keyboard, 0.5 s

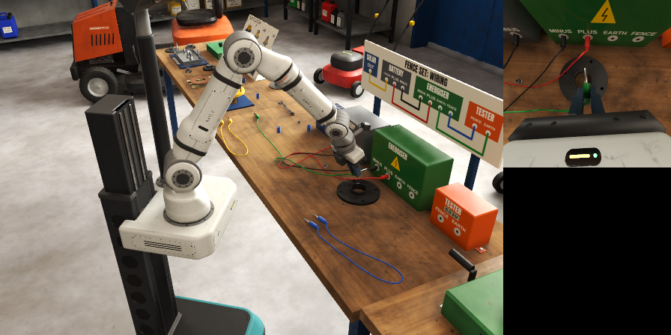R 312 841 1311, 36 91 22, 50 1 -87, 12. Base. Camera 1801, -2 53 85, 100 5 0

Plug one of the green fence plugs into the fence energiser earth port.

> d66 f48 s23 e6 x12
